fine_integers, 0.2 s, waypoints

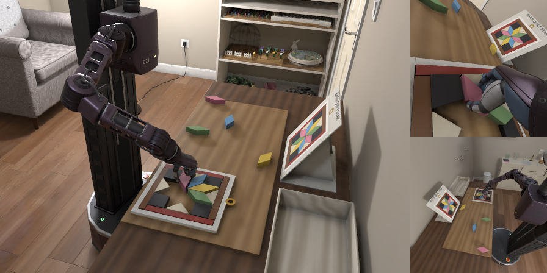R 456 -312 48, 1 -2 -100, 59 81 -1, 22, tips 13 15 105, 12 62 105, 5 36 58, -8 35 51, -18 34 46. Base. Camera 923 -1150 824, -36 76 -54, 89 45 3
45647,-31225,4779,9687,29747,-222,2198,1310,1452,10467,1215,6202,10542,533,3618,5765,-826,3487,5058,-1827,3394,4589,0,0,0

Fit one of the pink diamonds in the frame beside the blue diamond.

45601,-30843,4580,9362,29857,-201,730,1263,1885,10345,1312,5738,10519,531,3618,5756,-830,3498,5038,-1803,3395,4586,0,0,-2
